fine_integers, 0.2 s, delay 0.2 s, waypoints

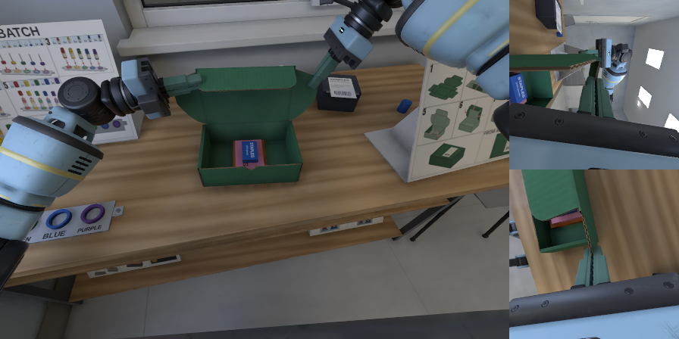R 673 -171 945, 0 49 -87, 100 -1 -1, 2. L 635 90 974, 21 -98 5, -22 0 97, 2. Base. Camera 217 -4 1206, 62 -4 -79, -6 -100 0
67332,-17122,94503,-19377,-19242,-5011,172,63526,8989,97409,15282,-75,3434,171,0,0,0

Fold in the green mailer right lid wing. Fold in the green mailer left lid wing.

67289,-16583,93613,-19269,-19238,-4906,0,64889,8267,94946,13740,-5085,8149,31,-9,16,-1
